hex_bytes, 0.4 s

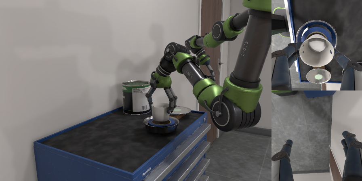R 421 256 1561, 0 100 0, -84 0 55, 126, tips 0 -75 146, 12 74 147, -12 74 147. L 96 281 985, 0 100 0, -82 0 57, 69, tips 0 44 145, 12 -41 147, -12 -42 147. Camera 382, -1 20 98, 100 3 0

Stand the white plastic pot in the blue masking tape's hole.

80080080080080080000080080080080080080080080080080F7FB90380080080091D800800800800800800800800800
